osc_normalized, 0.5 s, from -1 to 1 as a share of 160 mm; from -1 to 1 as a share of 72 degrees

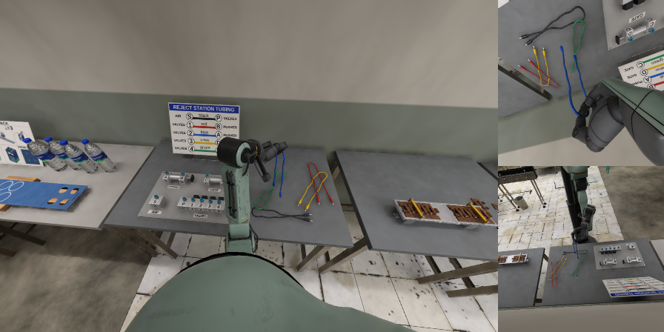R 531 -268 379, 28 -96 -2, 47 16 -87, 0, tips 23 45 128, 25 63 130, 8 54 76, -13 52 67. Base. Head -15 48. Camera 106 -20 799, 65 -17 -74, -26 -97 0

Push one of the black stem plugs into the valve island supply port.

[0.000, 0.000, 0.000, 0.000, 0.000, 0.000, 1.00, 0.000, 0.000, 0.000, 0.000, 0.000, 0.000, 0.000, 0.000, 0.000, 0.000, 0.000, 0.000, 0.000, 0.000, 0.000, 0.000, 0.000]
